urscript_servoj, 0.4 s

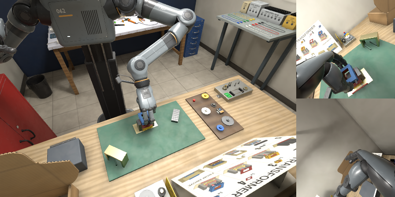R joints -5 52 23 144 -134 57 -62, 492 -186 413, 64 75 -13, 73 -66 -19, 96, tips 17 -13 122, 29 106 123, 6 107 125, -18 107 121. L joints 29 74 -61 129 21 -68 89, 502 225 90, 0 -1 -100, -98 -22 0, 52, tips 16 -13 124, 27 -82 125, 6 -82 124, -14 -42 56. Torso joints 785. Base. Camera 934 179 637, -70 10 -71, 18 98 -3
servoj([-0.0951, 0.9035, 0.4029, 2.5101, -2.3301, 0.9898, -1.0829]) # right
rq_move(0) # right
set_thumb([0.017, -0.013, 0.122]) # right
set_index([0.029, 0.106, 0.123]) # right
set_middle([0.006, 0.107, 0.125]) # right
set_ring([-0.018, 0.107, 0.121]) # right
servoj([0.5020, 1.2979, -1.0571, 2.2601, 0.3585, -1.1862, 1.5502]) # left
rq_move(118) # left
set_thumb([0.016, -0.013, 0.124]) # left
set_index([0.027, -0.082, 0.125]) # left
set_middle([0.006, -0.082, 0.124]) # left
set_ring([-0.014, -0.042, 0.056]) # left
set_torso([0.785])
set_base([0.000, 0.000, 0.0000])

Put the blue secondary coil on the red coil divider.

servoj([-0.0962, 0.9031, 0.4038, 2.5106, -2.3296, 0.9894, -1.0833]) # right
servoj([0.4894, 1.2824, -1.0645, 2.2393, 0.3283, -1.1703, 1.5580]) # left
rq_move(156) # left
set_thumb([0.018, -0.034, 0.120]) # left
set_index([0.026, -0.070, 0.124]) # left
set_middle([0.006, -0.071, 0.122]) # left
set_ring([-0.013, -0.043, 0.056]) # left
set_base([0.000, 0.000, -0.0001])
